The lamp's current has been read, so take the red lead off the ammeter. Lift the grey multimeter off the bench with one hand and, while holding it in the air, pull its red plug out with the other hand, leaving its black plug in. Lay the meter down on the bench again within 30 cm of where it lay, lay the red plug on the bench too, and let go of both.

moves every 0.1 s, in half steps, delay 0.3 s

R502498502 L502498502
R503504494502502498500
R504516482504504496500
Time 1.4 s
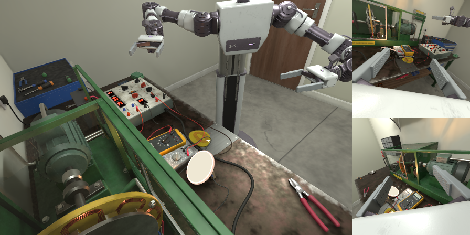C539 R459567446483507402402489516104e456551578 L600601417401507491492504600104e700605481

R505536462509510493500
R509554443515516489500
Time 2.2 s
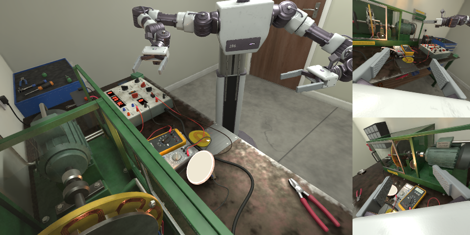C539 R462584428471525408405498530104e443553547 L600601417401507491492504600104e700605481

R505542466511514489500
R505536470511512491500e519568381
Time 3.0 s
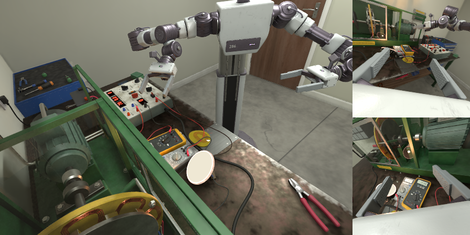C539 R465599414462541417410504544104e444569507 L600601417401507491492504600104e700606481

R515554463515514489500e537454417
R523570448519520486500e558450393
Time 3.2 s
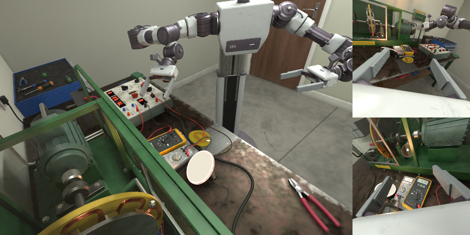C539 R466600412460544420412504547104e446564502 L600601417401507491492504600104e700604481

R532580437524526482500e577448376
R536588437528528480500e587456381
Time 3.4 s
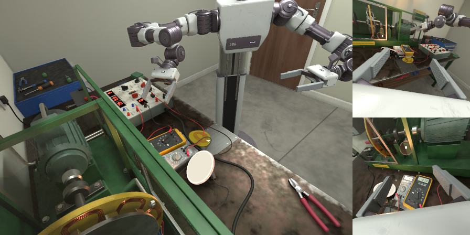C539 R467605409458549423414505550104e449560495 L600602417401507491492504600104e700605481

R537588441528528478500e594468388
R539588445526528478500e597482398
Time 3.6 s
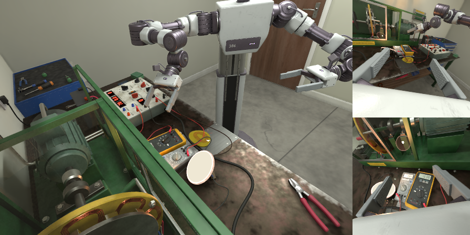C539 R470615400455559433420506560104e455555484 L600601417401507491492504600104e700605481

R541588449526528478500e599506406
R544588452526526478500
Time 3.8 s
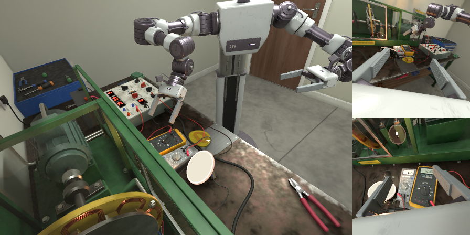C539 R473623394453568443427506568104e464551473 L600601417401507491492504600104e700605481

R544582458526524478500
R541572464522522482500
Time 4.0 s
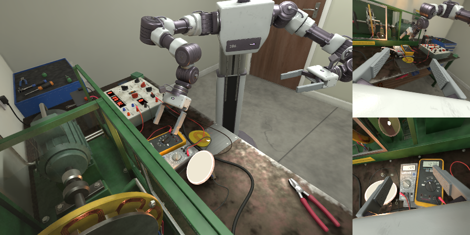C539 R476630390453573451432505573104e473550464 L600601417401507491492504600104e700605481

R530554475517518485500
R522536484511512491500
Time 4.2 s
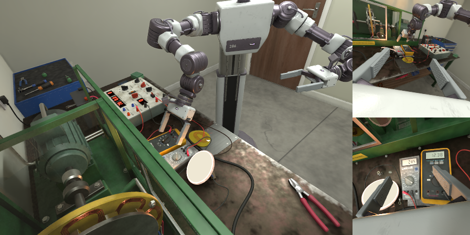C539 R481640384455582464440502580104e482554457 L601601417401507491492504600104e700605481

R510516495505506494500
R504506500
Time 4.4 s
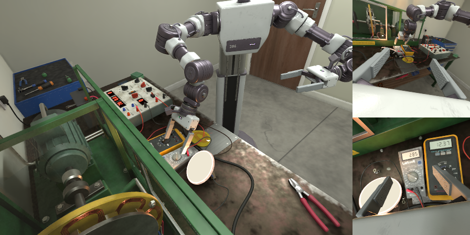C539 R484644382456585470444501583104e490558452 L601601417401507491492504600104e700605481

hold
hold
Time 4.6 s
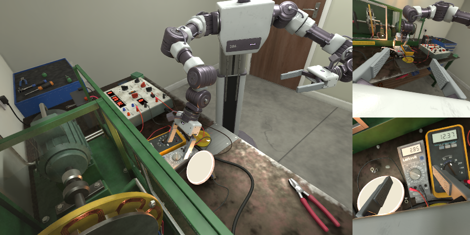C539 R485646381457586473447500585104e493560450 L601601417401507491492504600104e700605481

hold
hold
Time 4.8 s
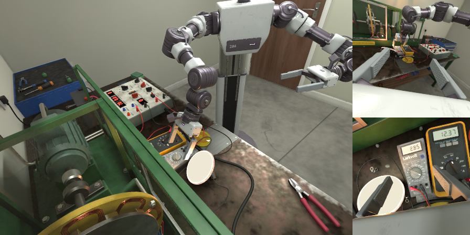C539 R485646381458587473447500585104e493560450 L601601417401507491492504600104e700605481

hold
R497496506
R497496508
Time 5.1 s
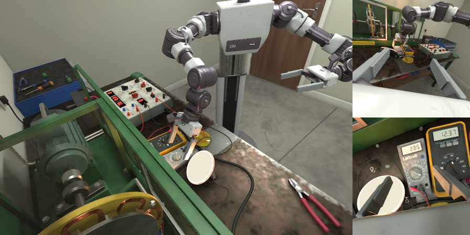C539 R485646381458587473446500584104e493560450 L601601417401507491492504600104e700605481

hold
R500498504
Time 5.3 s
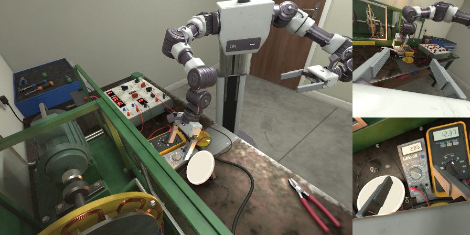C539 R485646381458586473446500584104e493560450 L601601417401507491492504600104e700605481

hold
hold
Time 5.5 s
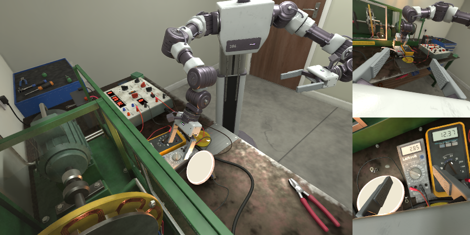C539 R485646381458586473446500584104e492560450 L601601417401507491492504600104e700605481

R498504500502500496500
R495512493507500491500
R489524487512500483500
R486530481514500479500
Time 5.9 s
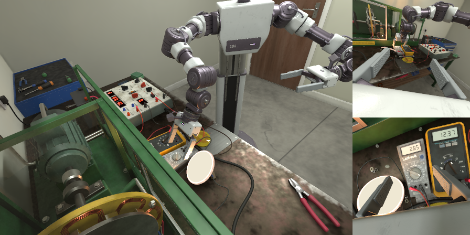C539 R485646381458587473446500584104e492560450 L601601417401507491492504600104e700605481

R486530481514500479500
R485532489514500481500
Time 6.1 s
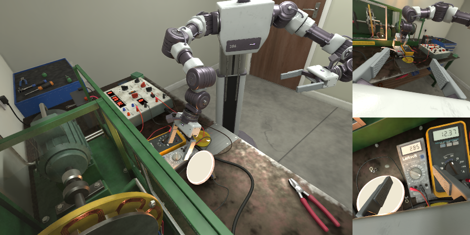C539 R484648380461589476447500585104e494562449 L601601417401507491492504600104e700605481

R491526491509500485500e599560475
R495522493503500490500e582558483
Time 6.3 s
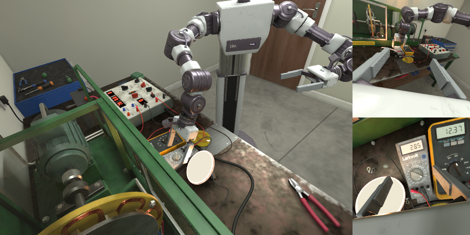C539 R482652377469593482447499585104e499565447 L600601417401507491492504600104e700605481

R498516500498500496500e543540496
R488516521500500498500e479506506
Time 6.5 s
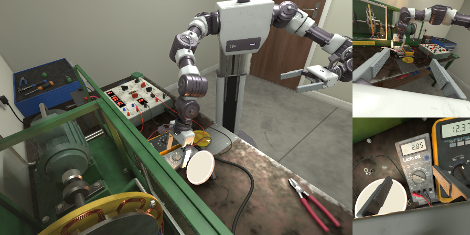C539 R481655376475596486447498585104e507570445 L600601417401507491492504600104e700605481

R481506534e432478516
R476498540e413470524
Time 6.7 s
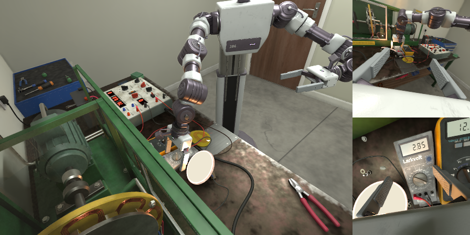C539 R481657375477596486446500584104e512574444 L601601417401507491492504600104e700605481

R479498538e434486522
R486506527e477506512
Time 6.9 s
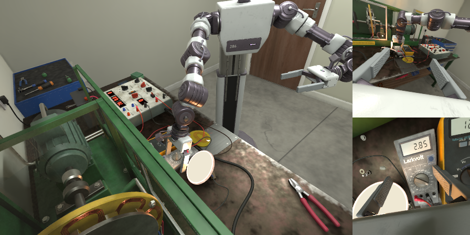C539 R480658376477596486446499584104e506572445 L601601417401507491492504600104e700605481

R495516512500500500495e512524495
R500528502e541538486
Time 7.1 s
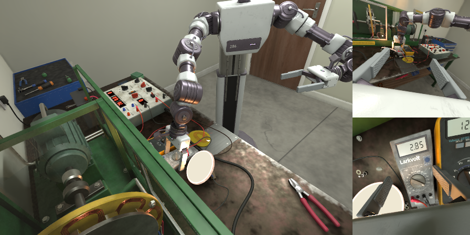C539 R478658379477596485446500584103e497570448 L601601417401507491492504600104e700606481

R498534498e556546483
R498528498e549538486
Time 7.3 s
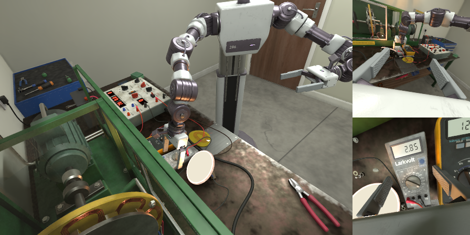C539 R478659380477596485446500584103e497571448 L600601417401507491492504600104e700606481

R500516502e531524491
Re514512495
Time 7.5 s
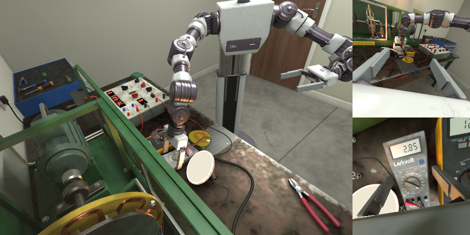C539 R477662380477596485446500584098e501574447 L600601417401507492492504600104e700605481

R501498508500502500500
Re514504499
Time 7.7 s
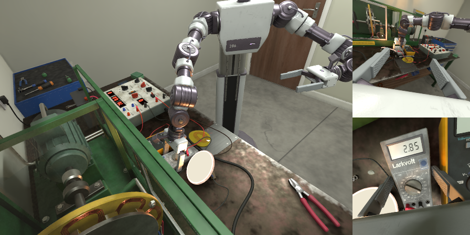C539 R477665379477596485446500584098e503577447 L600601417401507492492504600104e700605481

R501498508500500500460
R499496510500500500460
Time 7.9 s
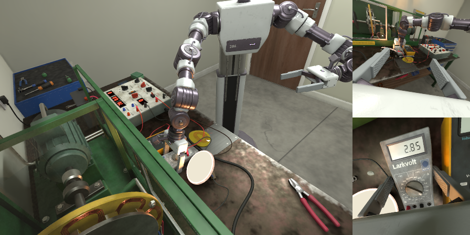C539 R477665379477596485446500584098e504577446 L601601417401507491492504600104e700605481

R499498508500500500460
R501496506500500500460
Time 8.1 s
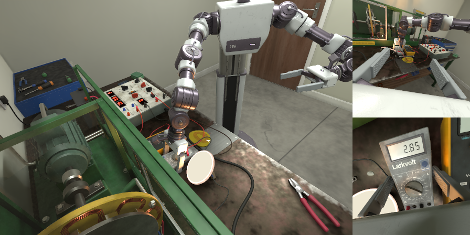C539 R477665379477596486446500584098e504577446 L601601417401507491492504600104e700605481

R501498506500500500490
R501496508498500500490
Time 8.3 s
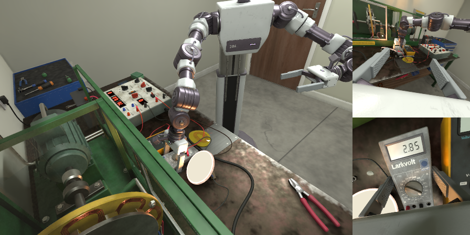C539 R477665379477596486446500584088e504576446 L601601417401507491492504600104e700605481

R501496508498500500490
hold
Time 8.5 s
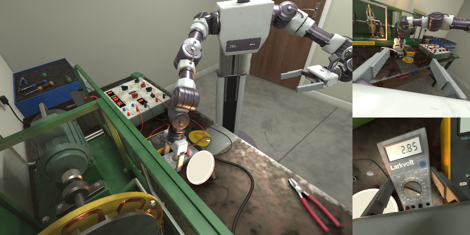C539 R477665379477596486446500584087e505577446 L600601417401507491492504600104e700605481

R499498508
hold
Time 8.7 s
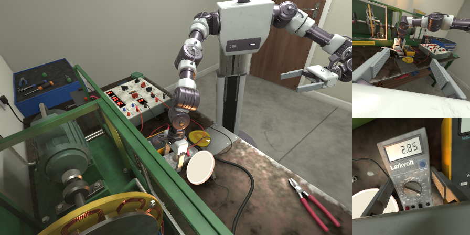C539 R477665379477596485446500584087e503576447 L601601417401507491492504600104e700605481

hold
hold
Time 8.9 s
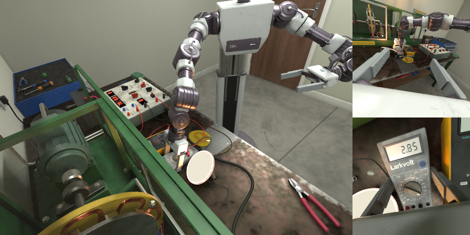C539 R477665379477596485446500584087e503576447 L600601417401507491492504600104e700605481

hold
hold
R501494508 L498500502500500500460
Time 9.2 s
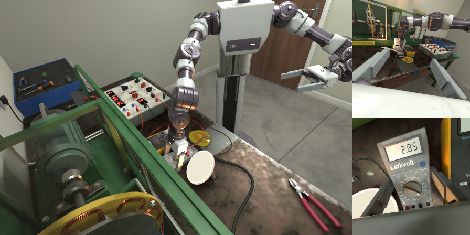C539 R477665379477596485446500584087e503576447 L601601417401507491492504600104e700605481

R501482508 L486504501498502498460
R501464506 L470510499496504496460
R501446506500500500500 L444516497495506493460
R503434510500500502500 L424526493495508492460
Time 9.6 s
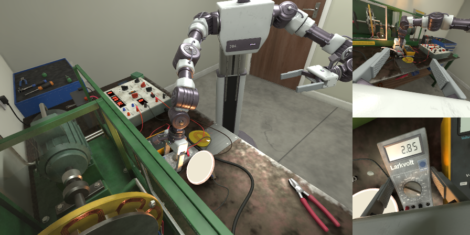C539 R477665379477596485446500584087e502575447 L600601417401507491492504600099e699605481

R511422515495500508500 L407532490493510487460
R522414520491498513500 L399536487491512485462
